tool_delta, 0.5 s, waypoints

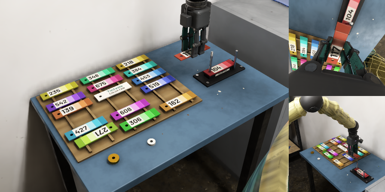R 142 575 939, 0 100 -1, 57 -1 -82, 35. Base. Camera 1500, -2 64 77, 100 3 0

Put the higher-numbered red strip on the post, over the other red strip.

R620521508500501500494
